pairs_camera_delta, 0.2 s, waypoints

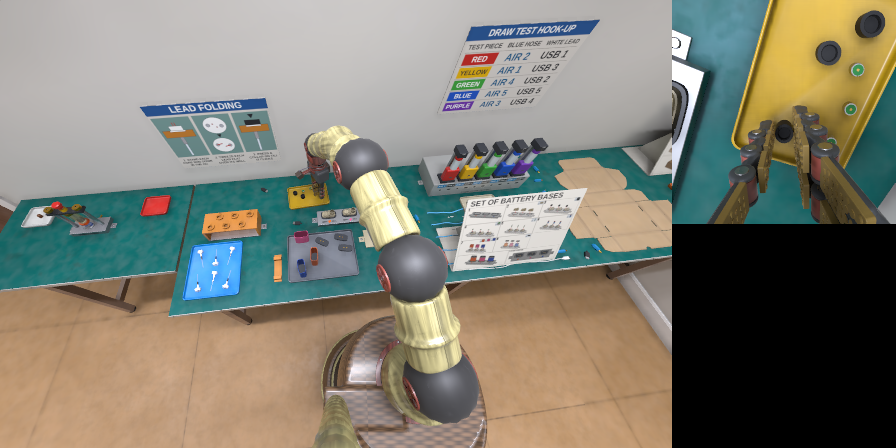R -72 -137 1121, -1 51 86, -53 -73 43, 17. Base. Camera 930, 0 -51 -86

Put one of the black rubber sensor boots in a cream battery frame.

position x=+0 y=-9 z=-21 rotation rx=+0.1 ry=+0.0 rz=+0.0 grip=-1 | base forward=+0 left=+0 turn_left=+0.0
